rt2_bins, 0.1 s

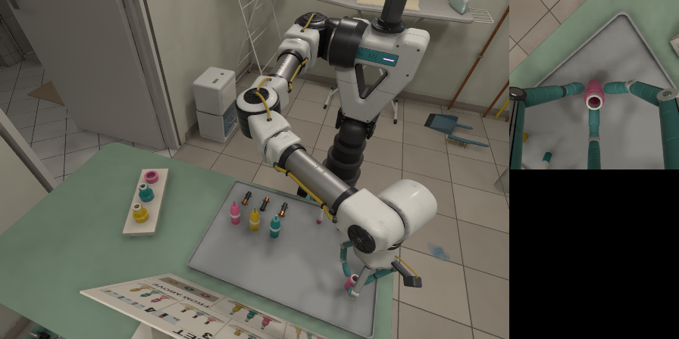R 560 169 46, 0 0 -100, 50 -87 0, 31, tips 0 -22 199, 18 11 198, -18 11 198. Base. Camera 913 95 704, -60 -35 -72, -51 86 1

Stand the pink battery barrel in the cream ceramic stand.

0 128 128 128 128 128 128 207 128 124 130 132 131 129 124 131 129 128 128 128
